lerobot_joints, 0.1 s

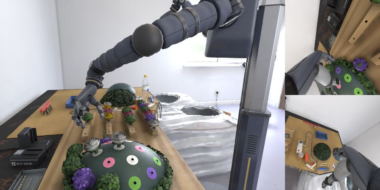R joints 68 77 -28 114 81 -98 30, 456 -394 603, 0 0 -100, 100 0 0, 96, tips 15 -12 123, 21 106 124, 4 106 125, -13 107 122, -28 104 102. L joints 59 48 -81 75 43 -93 53, 501 447 200, -61 31 -73, -72 -60 35, 63, tips 15 -7 125, 26 -86 126, 7 -85 126, -10 -40 66, -22 -39 59. Torso joints 838. Base. Camera 71 1004 471, 36 -90 -24, -93 -37 1
{"right_j1.pos": 68.4, "right_j2.pos": 76.7, "right_j3.pos": -27.9, "right_j4.pos": 113.8, "right_j5.pos": 81.3, "right_j6.pos": -98.3, "right_j7.pos": 29.8, "right_grip.pos": 100, "right_thumb_x.pos": 14.9, "right_thumb_y.pos": -12.0, "right_thumb_z.pos": 123.1, "right_index_x.pos": 21.1, "right_index_y.pos": 105.6, "right_index_z.pos": 124.2, "right_middle_x.pos": 3.9, "right_middle_y.pos": 106.3, "right_middle_z.pos": 125.3, "right_ring_x.pos": -12.6, "right_ring_y.pos": 106.7, "right_ring_z.pos": 121.6, "right_little_x.pos": -28.1, "right_little_y.pos": 104.4, "right_little_z.pos": 102.2, "left_j1.pos": 58.7, "left_j2.pos": 47.9, "left_j3.pos": -80.6, "left_j4.pos": 74.9, "left_j5.pos": 42.7, "left_j6.pos": -93.2, "left_j7.pos": 52.7, "left_grip.pos": 66, "left_thumb_x.pos": 15.2, "left_thumb_y.pos": -7.2, "left_thumb_z.pos": 125.2, "left_index_x.pos": 25.9, "left_index_y.pos": -86.4, "left_index_z.pos": 126.2, "left_middle_x.pos": 6.7, "left_middle_y.pos": -84.6, "left_middle_z.pos": 126.1, "left_ring_x.pos": -10.2, "left_ring_y.pos": -40.0, "left_ring_z.pos": 65.9, "left_little_x.pos": -21.6, "left_little_y.pos": -38.9, "left_little_z.pos": 59.5, "t1.pos": 837.6, "forward.pos": 0.0, "left.pos": 0.0, "turn_left.pos": 0.0}

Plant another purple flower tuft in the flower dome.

{"right_j1.pos": 68.4, "right_j2.pos": 76.7, "right_j3.pos": -27.9, "right_j4.pos": 113.8, "right_j5.pos": 81.3, "right_j6.pos": -98.3, "right_j7.pos": 29.7, "right_grip.pos": 100, "right_thumb_x.pos": 14.9, "right_thumb_y.pos": -12.0, "right_thumb_z.pos": 123.1, "right_index_x.pos": 21.1, "right_index_y.pos": 105.6, "right_index_z.pos": 124.3, "right_middle_x.pos": 3.9, "right_middle_y.pos": 106.3, "right_middle_z.pos": 125.3, "right_ring_x.pos": -12.6, "right_ring_y.pos": 106.7, "right_ring_z.pos": 121.6, "right_little_x.pos": -28.1, "right_little_y.pos": 104.3, "right_little_z.pos": 102.2, "left_j1.pos": 55.6, "left_j2.pos": 52.8, "left_j3.pos": -77.7, "left_j4.pos": 82.3, "left_j5.pos": 42.6, "left_j6.pos": -88.6, "left_j7.pos": 60.4, "left_grip.pos": 75, "left_thumb_x.pos": 15.2, "left_thumb_y.pos": -3.2, "left_thumb_z.pos": 124.6, "left_index_x.pos": 24.3, "left_index_y.pos": -89.7, "left_index_z.pos": 125.5, "left_middle_x.pos": 6.2, "left_middle_y.pos": -89.7, "left_middle_z.pos": 125.4, "left_ring_x.pos": -10.3, "left_ring_y.pos": -40.0, "left_ring_z.pos": 66.1, "left_little_x.pos": -20.9, "left_little_y.pos": -38.9, "left_little_z.pos": 59.3, "t1.pos": 837.5, "forward.pos": 0.0, "left.pos": 0.0, "turn_left.pos": 0.0}
